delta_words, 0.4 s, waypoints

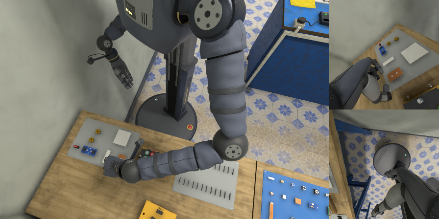R -200 776 526, 61 37 -70, -21 93 31, 96, tips 15 -12 123, 21 106 124, 4 106 125, -13 107 122, -28 104 102. L -201 790 114, 0 100 1, 95 0 -30, 20, tips 17 -22 107, 17 -71 108, 6 -44 74, -10 -40 66, -22 -40 59. Base. Camera 847, -1 90 44, 100 1 0

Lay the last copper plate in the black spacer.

R right 0 L left 18 down 44 away 1 tipaway 0 open 1t500500500i500501499m500500501r500500500l501500501 B500500500
